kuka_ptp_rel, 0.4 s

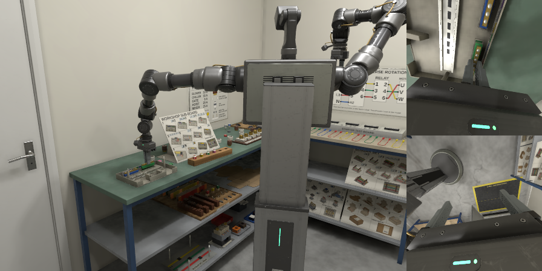R joints -30 147 61 115 -77 47 100, 420 -259 532, 0 0 -100, 90 -44 0, 110. L joints 65 91 -118 77 -38 12 54, 206 740 47, -1 -1 -100, 45 89 -1, 7. Torso joints 901. Base. Camera -1337 38 635, 94 23 -25, 23 -97 -1

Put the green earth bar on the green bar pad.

L: PTP_REL {A1 -2.23, A2 -1.70, A3 -1.89, A4 -1.46, A5 4.62, A6 1.01, A7 1.10}
L: GRIP(0.0)
